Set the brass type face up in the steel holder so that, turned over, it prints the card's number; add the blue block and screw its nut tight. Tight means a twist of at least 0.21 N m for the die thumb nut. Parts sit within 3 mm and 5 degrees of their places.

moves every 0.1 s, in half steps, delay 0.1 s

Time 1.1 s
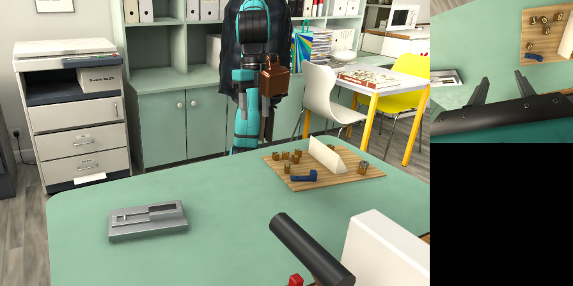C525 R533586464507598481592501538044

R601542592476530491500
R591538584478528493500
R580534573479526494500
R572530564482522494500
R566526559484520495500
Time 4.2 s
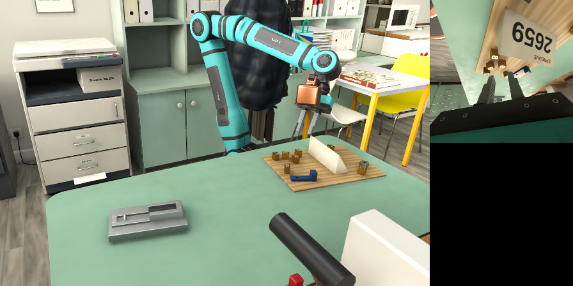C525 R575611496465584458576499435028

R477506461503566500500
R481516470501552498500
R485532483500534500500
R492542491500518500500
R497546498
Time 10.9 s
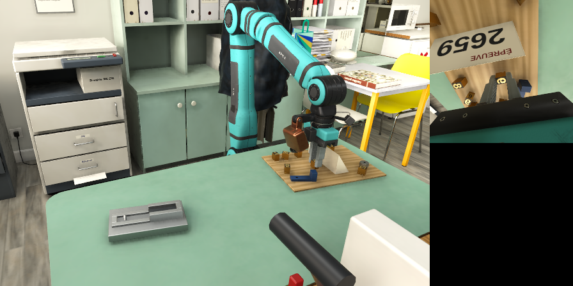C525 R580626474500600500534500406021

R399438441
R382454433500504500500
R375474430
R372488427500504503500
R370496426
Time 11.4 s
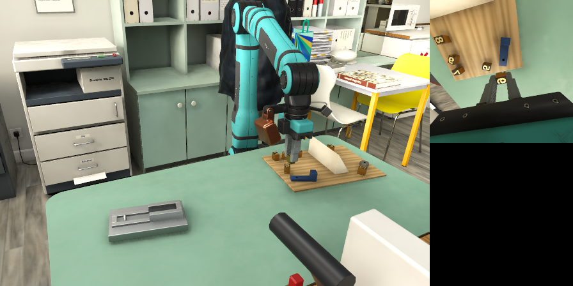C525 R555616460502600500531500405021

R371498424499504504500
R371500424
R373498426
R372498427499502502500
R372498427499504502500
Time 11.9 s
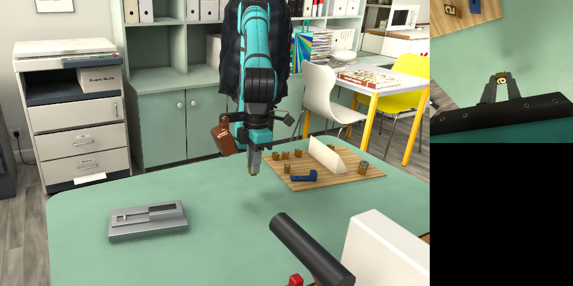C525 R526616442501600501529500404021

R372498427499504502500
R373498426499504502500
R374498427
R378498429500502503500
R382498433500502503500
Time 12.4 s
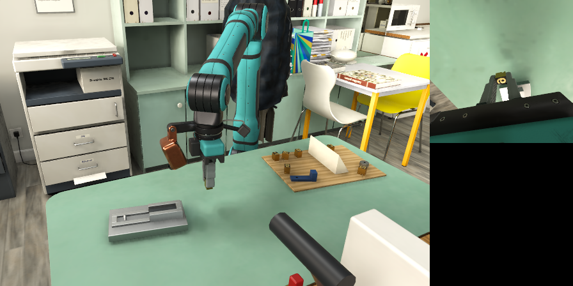C525 R497616425501600500527500404021

R400500442
R422500454499502502500
R451504472499502502500
R473506486
R490510497
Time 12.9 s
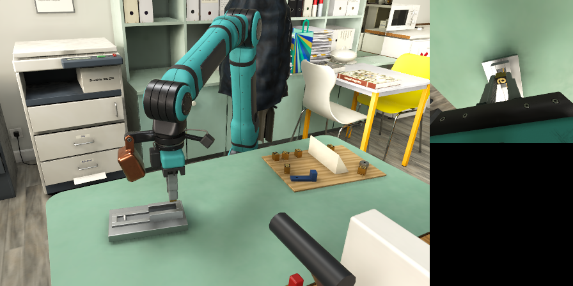C525 R478616414500600501525501403021

R497510500
R500508503
R500504503
hold
hold
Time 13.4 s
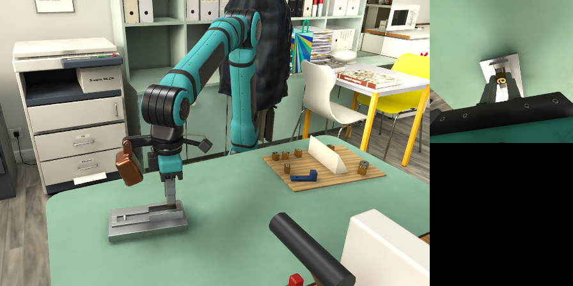C525 R477619413500600500525501403021

hold
hold
hold
hold
hold
hold
R502494504
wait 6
R500498503
R500500503
R500506503
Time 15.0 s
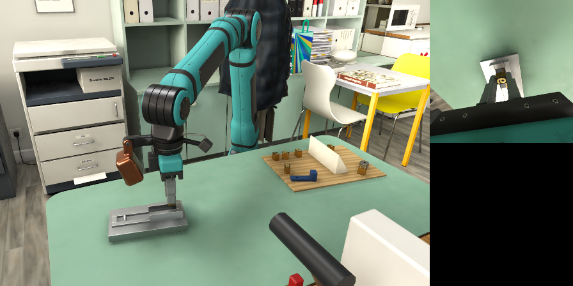C525 R477619413500600500525501403021

R502510504
R503514502
R503514502
R503516502
R502514504
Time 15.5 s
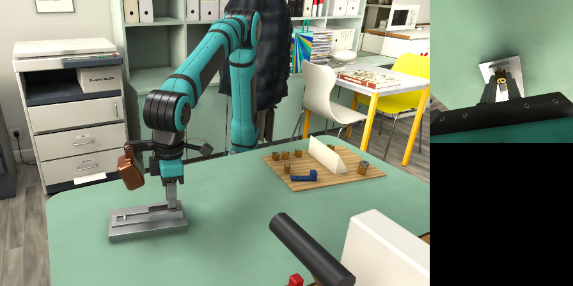C525 R477622414500600501525501403021

R503510502
R503502502
R505502504
R505502504
R505502504
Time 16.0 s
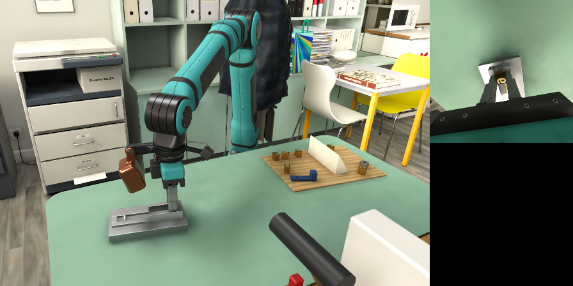C525 R478624414500600500525500403021

hold
hold
hold
R500502503500500500510
hold
hold
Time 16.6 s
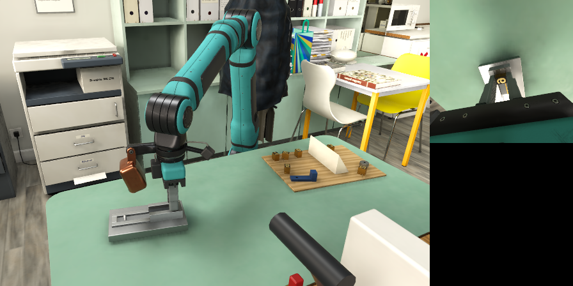C525 R478624414500600500525500403031

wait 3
R502492501
R503484502
R510474510499502502500
R521468519499502504500
R542474533498506509500
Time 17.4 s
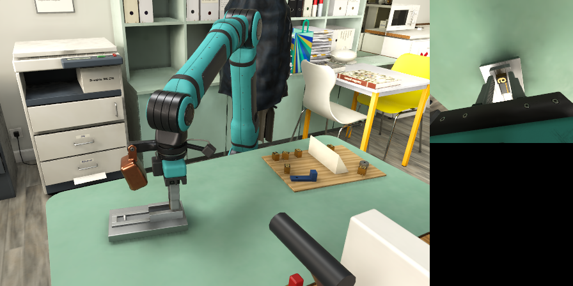C525 R479621414499600500524500403031

R565486551497508513500
R587494568496512518500
R602496577495512519500
R611496585496514522500
R613496586497514523500
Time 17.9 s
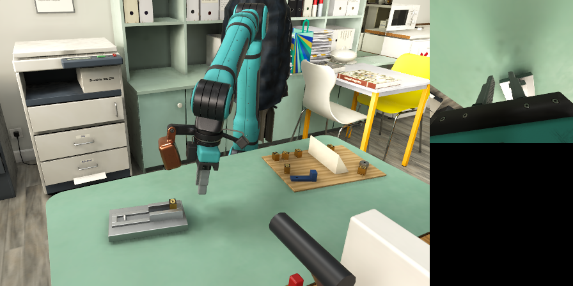C525 R497619427487599498517500401031

R615498587497514523500
R615498587498514522500
R613498589498516522500
R615498587500516523500
R615498587500516523500
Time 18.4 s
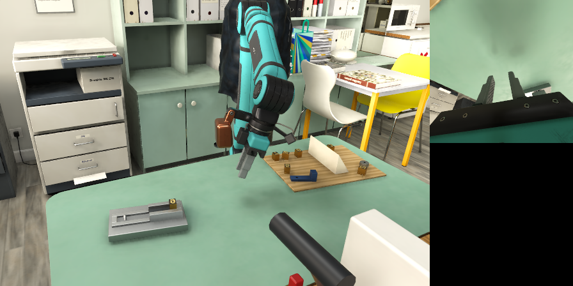C525 R521619445469595498506500400031

R615498587501514521500
R610498584501514521500
R604498579502514520500
R586502565502512517500
R567506550503510512500
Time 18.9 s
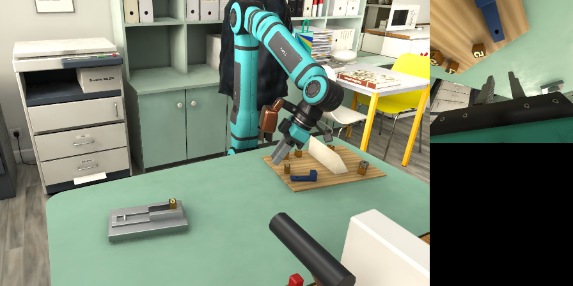C525 R549619466451587503493499400031

R541512532
R522516517503504502500
R508516509
R503510502
hold
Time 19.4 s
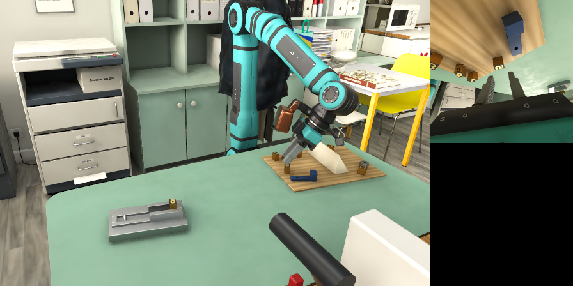C525 R556622472447584505489500401031

hold
R499498502
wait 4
R499500502
hold
hold
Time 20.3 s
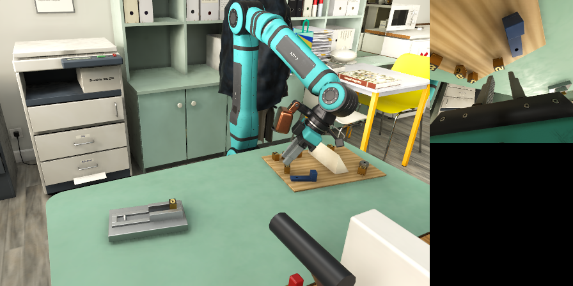C525 R556623472447585506489500401031

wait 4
R499502502
R500508503
R500518503
R502526501
R500524500
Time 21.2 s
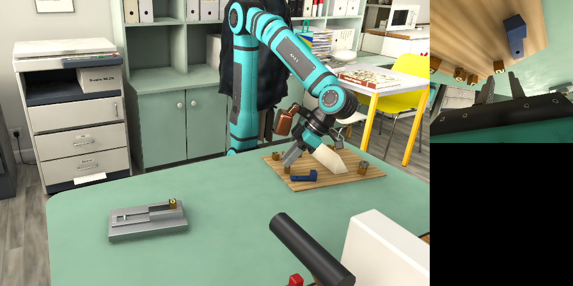C525 R556625472447585506489500401031

R499516502
R499506502
R500502503
hold
R499498502500500500481
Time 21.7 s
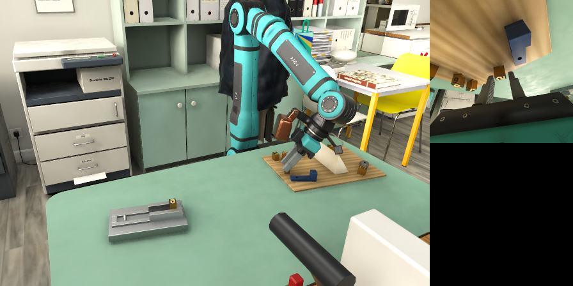C525 R557629472447585506489500401031

hold
hold
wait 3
R497492500
R491482495
R472464483500496500500
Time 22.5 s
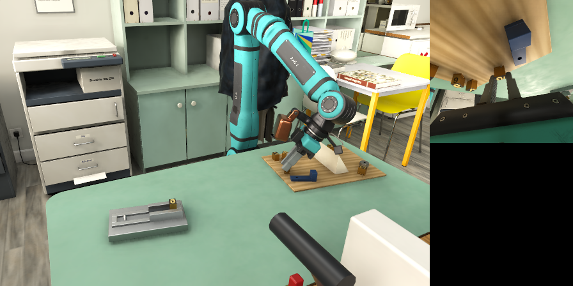C525 R556628472447584506489500401021

R452446467500494500500
R426434452500492500500
R405430436499490502500
R390442426499486502500
R384458421499486502500
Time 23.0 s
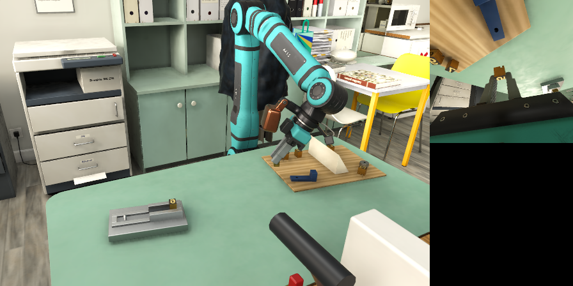C525 R544617463447585504494501400021

R381478419499486502500
R382490417499486502500
R382496417498484503500
R381496419498484503500
R381498419498484503500
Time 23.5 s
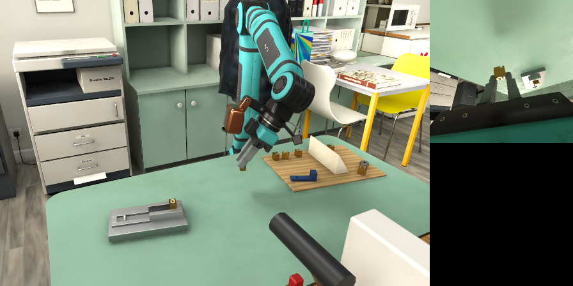C525 R517612444448585498505501400021

R381498419499486502500
R382498417499486502500
R381498419499486502500
R385496423499486502500
R396498429498486503500
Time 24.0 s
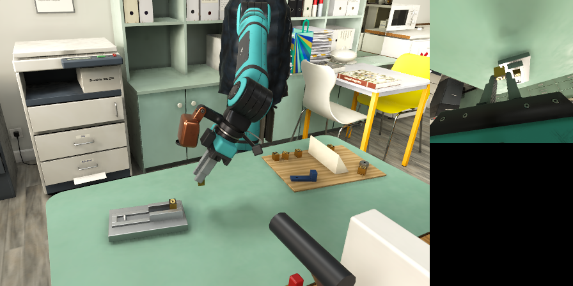C525 R489612425448585492516501401021

R416502442498488503500
R438508459499492502500
R463514476
R483522489
R495524496
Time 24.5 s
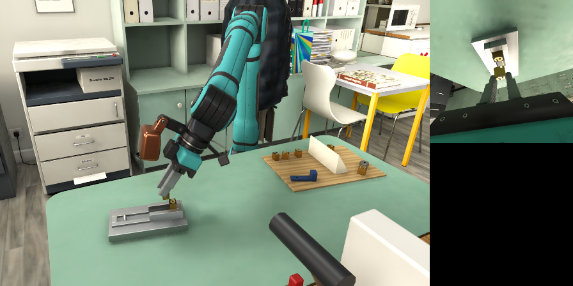C525 R471614412448585488524501403021

R499522502
R499516502
R500508503
hold
hold
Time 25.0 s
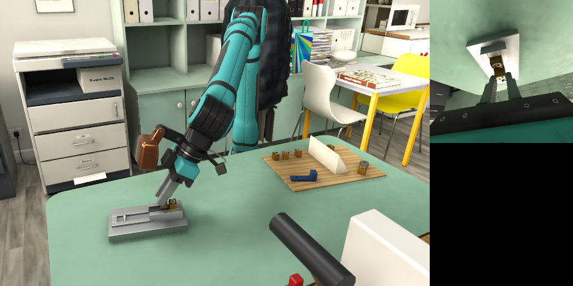C525 R470618412448585488524501403021

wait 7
R502498504
R502500504
R503504505
R506510505
R506512505
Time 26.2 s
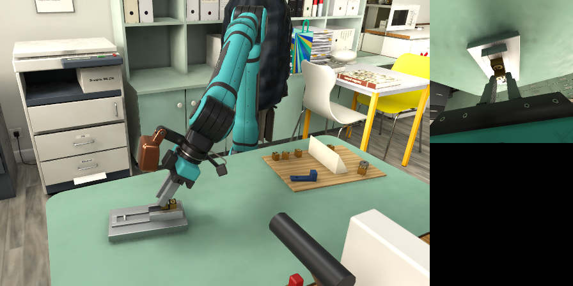C525 R471620412448585488524501403021

R505512504
R505508504
R503506502
R505500504
R505500504
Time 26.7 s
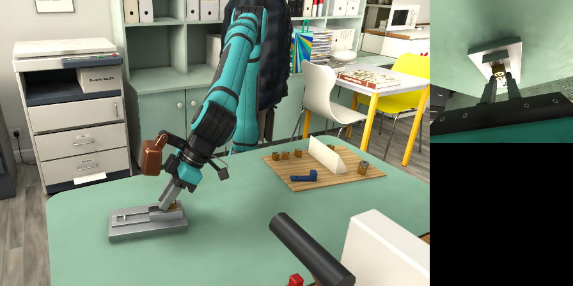C525 R472622412448585488524501403021

hold
hold
R505500504500500500510
hold
hold
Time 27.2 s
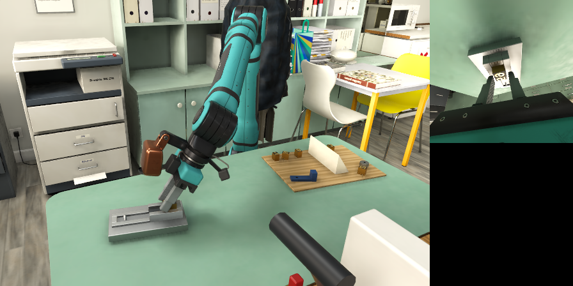C525 R472622412448584487524501403031

hold
hold
hold
R500490503
R500482503
R502472504498498499500
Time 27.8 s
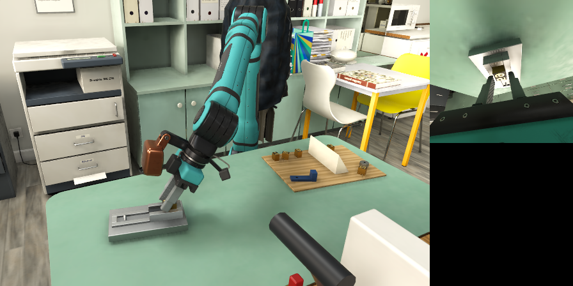C525 R472622412448584488524501403031

R507468508
R520474520500494500500
R536484536500488500497
R561492558500480500500
R580496576501474498500
